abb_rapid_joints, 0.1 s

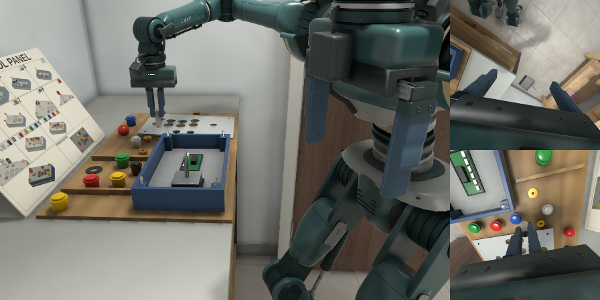R joints 112 67 -118 105 -84 80 -34, 436 -352 108, 0 0 -100, 94 -35 1, 13. L joints 108 71 -80 123 -70 109 -123, 335 289 256, 0 0 -100, 0 100 0, 110. Torso joints 406. Base. Camera 546 537 401, -29 -86 -42, -95 32 -1
T_ROB_R: MoveAbsJ [111.7,66.7,-117.9,104.8,-84.1,80.3,-34.2], vmax, fine, tool0;
T_ROB_R: g_MoveTo 12.6;
T_ROB_L: MoveAbsJ [107.5,70.7,-79.7,123.5,-69.5,108.7,-123.3], vmax, fine, tool0;
T_ROB_L: g_MoveTo 110.0;
Set_torso [406.2];
Set_base [0.0,0.0,0.0];

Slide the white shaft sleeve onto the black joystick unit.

T_ROB_R: MoveAbsJ [112.9,62.1,-115.0,107.9,-81.7,82.5,-27.4], vmax, fine, tool0;
T_ROB_R: g_MoveTo 0.5;
